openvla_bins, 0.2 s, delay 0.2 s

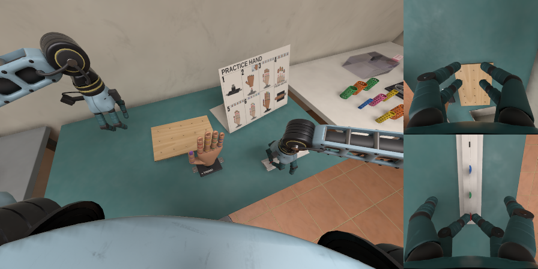R 311 104 558, 21 47 86, 37 78 -51, 112, tips 19 -66 131, 19 66 131, -19 9 131, -19 -8 131. L -286 -45 467, 0 56 83, -21 -81 54, 33, tips 19 24 131, 19 -25 131, -19 -24 131, -19 24 131. Base. Camera 563, 0 -55 -83

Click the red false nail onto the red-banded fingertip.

128 126 125 128 128 128 255 128 128 128 128 128 128 128 128 128 128 128 128 128 128 128 128 128 128 74 128 128 128 128 128 128 128 128 128 128 128 128 128 128 128
